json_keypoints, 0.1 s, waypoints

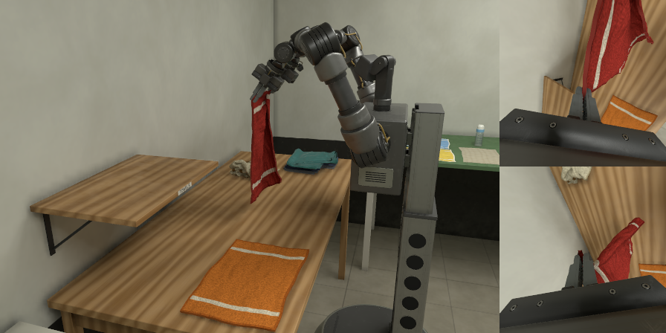R 515 -121 511, 57 2 -82, -81 19 -56, 4. L 511 124 510, 58 0 -82, -82 -1 -58, 3. Base. Camera -24 1668 765, 32 -89 -31, -94 -34 -2
{"right": {"points": [446.5, -123.7, 609.0, 524.8, -123.4, 517.3, 505.5, -119.0, 503.9]}, "left": {"points": [442.3, 123.3, 608.5, 501.8, 123.5, 503.7, 521.0, 123.8, 517.1]}, "base": [0.0, 0.0, 0.000]}

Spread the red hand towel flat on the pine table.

{"right": {"points": [445.3, -124.5, 608.6, 523.4, -125.9, 516.7, 505.3, -121.8, 504.1]}, "left": {"points": [440.9, 126.1, 608.5, 500.2, 126.6, 503.5, 520.7, 127.0, 518.0]}, "base": [-0.1, 0.0, 0.001]}
